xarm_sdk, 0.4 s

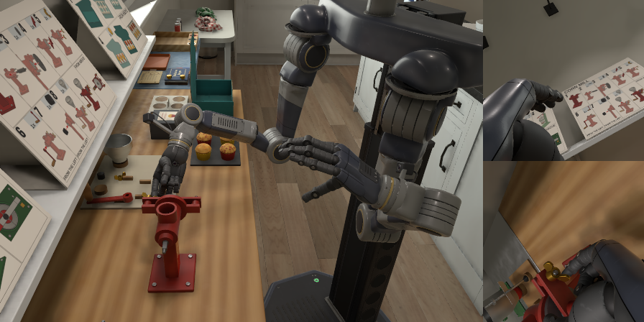R 547 -67 183, 34 94 0, 39 -14 -91, 30, tips 15 16 124, 15 80 126, 6 43 74, -10 40 66, -21 39 60. L 343 233 381, 71 -58 -40, -34 21 -92, 96, tips 15 12 123, 21 -106 124, 4 -106 125, -13 -107 122, -28 -104 102. Base. Camera 670 742 781, -33 -78 -54, -93 37 2
right.set_servo_cartesian([547.2, -67.1, 182.6, -90.2, -24.8, -19.6])
right.set_gripper_position(268)
right.move_thumb(15.1, 16.4, 124.2)
right.move_index(15.0, 80.3, 125.6)
right.move_middle(6.4, 43.1, 74.1)
right.move_ring(-9.8, 40.2, 65.7)
right.move_little(-21.2, 39.4, 59.5)
left.set_servo_cartesian([343.2, 233.1, 381.4, -113.4, -3.1, -128.2])
left.set_gripper_position(850)
left.move_thumb(15.0, 12.0, 123.1)
left.move_index(21.1, -105.7, 124.2)
left.move_middle(4.0, -106.2, 125.3)
left.move_ring(-12.5, -106.9, 121.5)
left.move_little(-28.1, -104.4, 102.2)
base.move(0.0, 0.0, 0.0)

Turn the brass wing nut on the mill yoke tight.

right.set_servo_cartesian([558.0, -69.7, 208.5, -90.1, -24.8, -19.4])
right.set_gripper_position(251)
right.move_thumb(15.5, 16.8, 124.0)
right.move_index(15.2, 75.1, 124.6)
right.move_middle(6.5, 43.1, 74.2)
right.move_little(-21.7, 39.5, 59.2)
left.set_servo_cartesian([342.3, 233.3, 381.7, -113.4, -3.0, -128.2])
